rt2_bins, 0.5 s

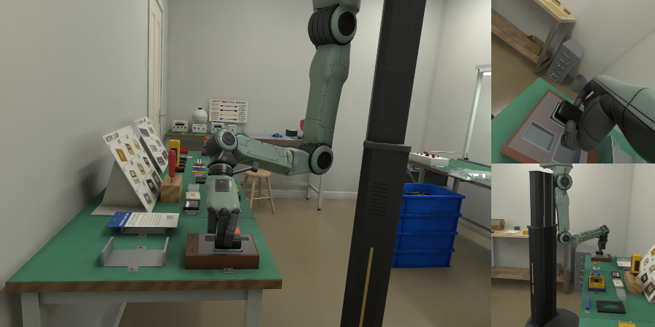R 224 382 55, 0 0 -100, -48 88 0, 21, tips 22 28 129, 23 82 131, 8 54 75, -14 52 68. Base. Camera -103 1101 410, 36 -91 -19, -92 -38 6

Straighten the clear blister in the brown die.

0 128 128 112 128 127 128 243 128 128 128 128 128 128 128 128 128 128 128 128 128 128 128
